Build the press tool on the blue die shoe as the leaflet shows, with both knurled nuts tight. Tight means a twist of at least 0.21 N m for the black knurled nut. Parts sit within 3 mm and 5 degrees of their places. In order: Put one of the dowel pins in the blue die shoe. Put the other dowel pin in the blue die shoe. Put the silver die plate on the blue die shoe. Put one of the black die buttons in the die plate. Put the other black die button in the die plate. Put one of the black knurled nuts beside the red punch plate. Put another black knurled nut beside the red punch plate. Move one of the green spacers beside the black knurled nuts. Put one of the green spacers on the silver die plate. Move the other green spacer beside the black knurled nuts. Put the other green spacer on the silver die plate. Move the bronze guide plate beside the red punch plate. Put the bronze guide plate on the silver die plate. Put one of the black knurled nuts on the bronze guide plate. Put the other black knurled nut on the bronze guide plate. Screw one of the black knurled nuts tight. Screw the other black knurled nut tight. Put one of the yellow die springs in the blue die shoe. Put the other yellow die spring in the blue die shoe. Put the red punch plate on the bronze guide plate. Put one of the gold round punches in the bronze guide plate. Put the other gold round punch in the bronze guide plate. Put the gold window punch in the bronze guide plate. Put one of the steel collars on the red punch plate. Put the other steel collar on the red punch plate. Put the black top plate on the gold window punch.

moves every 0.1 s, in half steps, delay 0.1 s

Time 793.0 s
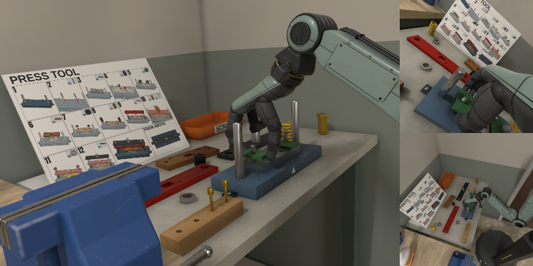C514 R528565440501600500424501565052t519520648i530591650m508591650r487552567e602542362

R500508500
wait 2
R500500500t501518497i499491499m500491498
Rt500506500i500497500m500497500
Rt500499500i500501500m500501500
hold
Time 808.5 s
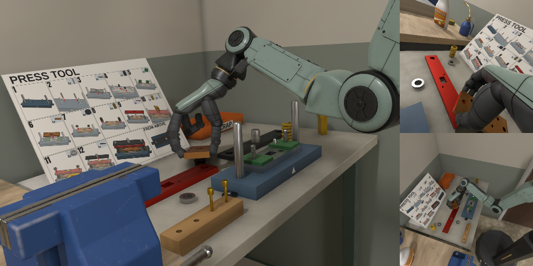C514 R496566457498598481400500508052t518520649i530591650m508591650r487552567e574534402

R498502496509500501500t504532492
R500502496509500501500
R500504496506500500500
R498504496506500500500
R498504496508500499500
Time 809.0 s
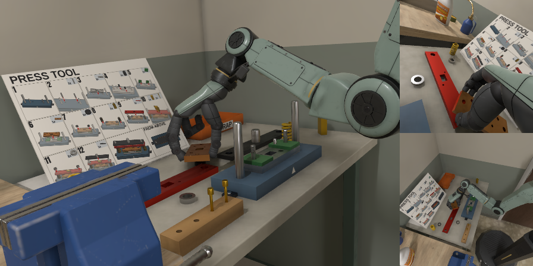C514 R496567456499599488400500508052t518520649i530591650m508591650r487552567e576536399

R500502496508500499500
R500502496508500499500
R500504496508500499500
R500504496506500500500
R500504496506500500500
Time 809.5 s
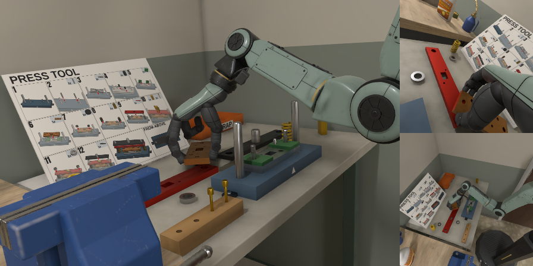C514 R496569455500600496400500508052t519520649i530591650m508591650r487552567e577537395

R501502497508500499500
R501502497
hold
R500500500
hold
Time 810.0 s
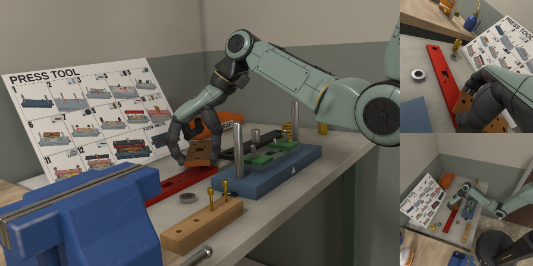C514 R496569455500600500400500508052t519520649i530591650m508591650r487552567e578538393

Rt503524495i499488498m500488497
Rt501508499i500496500m500496499
Rt500499500i500501500m500501500
hold
Ri500501500m500501500
Rt500500499i500501500m500501500
Rt500498500i500503500m500503500
Rt500494500i500507500m500507500r500499504
Ri500505500m500505500r500497507
Rt501498500i500502500m500502500r500497509
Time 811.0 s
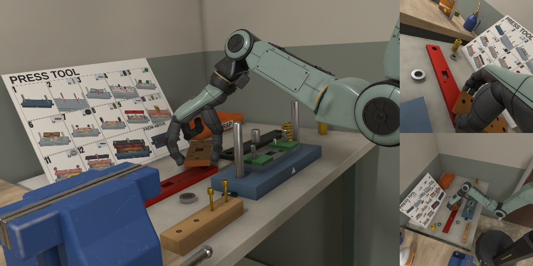C514 R496569455500600500400500508064t519514648i530598650m508598650r487551569e578538393

R500496500r500498507
R500476500r500500505
R502456504t500499500i500501500m500501500r500500503
R504448520501500502500i500502500m500502500r500500502
R506452541
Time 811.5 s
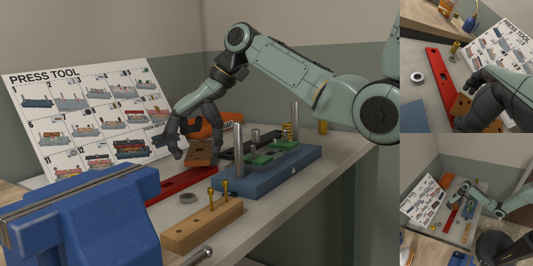C514 R496563456500600500400500508067t519513648i531599650m508599650r487548579e576537396

R510466561
R512484571499500503500
R509504555
R505516528
R502516510
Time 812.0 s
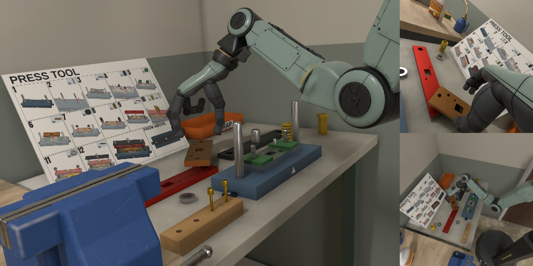C514 R498558470498600500400498508069t519512648i530600650m508600650r487548579e573533406

R502508504
hold
hold
hold
hold
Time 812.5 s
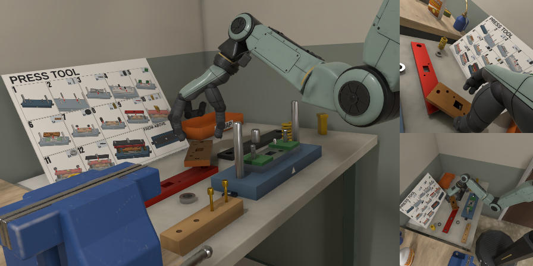C514 R499560472498600500400498508069t519512648i530600650m508600650r487548579e573533406

R497526499
R497550499
R497560499
R498552501
R500540500
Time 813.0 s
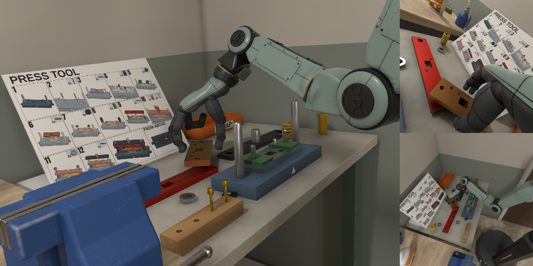C514 R498570471498600500400498508069t519512648i530600650m508600650r487548579e575534404

R502528499
R502514499
hold
hold
Rt500503500i500499500m500498500
Rt500506500i500495500m500495500
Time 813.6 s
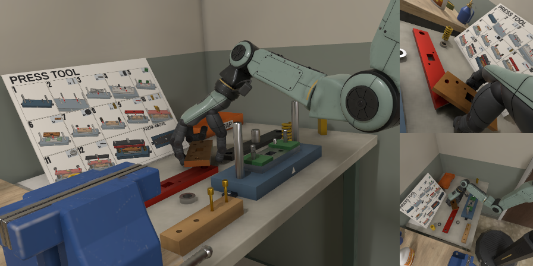C514 R498575471498600500400498508069t519512648i530600650m508600650r487548579e575534403

Rm500495500
Rt500505500i500495500m500495500
Rt500504500i500495500m500495500
Ri500495500m500495500
Rt500503500i500495500m500495500
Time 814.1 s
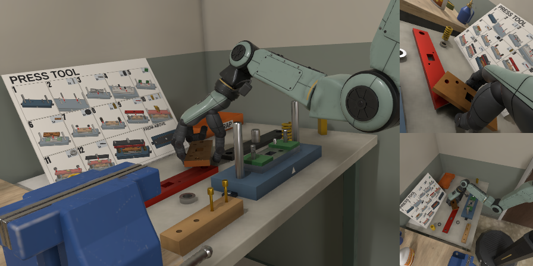C514 R498575471498600500400498508052t519520648i530592650m508592650r487548579e575534403

Rt500503500i500495500m500495500
R500500500t500504500i501500500m500495500
Rt500504500i500501500m500495500
R500500500500498500500t500504500m500495500
Rt500504500m500499500
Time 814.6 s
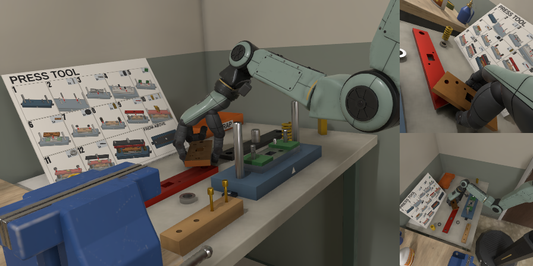C514 R498575471498600500400498507044t520525649i531591650m508585650r487548579e575534403

Rt500501500i500498500m500499499
Rt500504499i500496499m500497498r500500498
Rt500507498i500495499m500495498r500500496
Rm500496499
Rt500508499i500496500m500496499r500500496
Rr500500497
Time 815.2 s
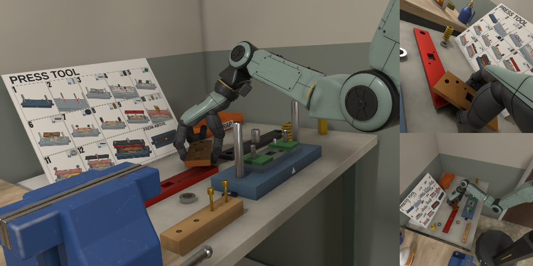C514 R498576471498600500400498507039t520527648i531589650m508583649r487548576e575534403

Rr500500497
Rt501507499r500501497
hold
R500496500r500501497
R500494500
